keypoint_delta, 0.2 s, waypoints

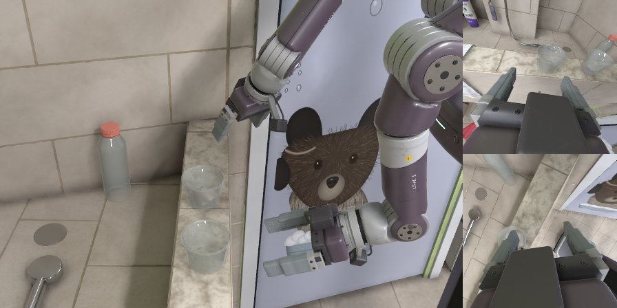R 30 539 903, -30 88 37, 78 1 62, 94. L 89 603 611, -92 39 7, 8 0 100, 94. Camera 1643, 2 56 83, 100 -3 0

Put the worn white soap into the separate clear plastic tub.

R502500501500500502499497504 L500500500500500499500500499
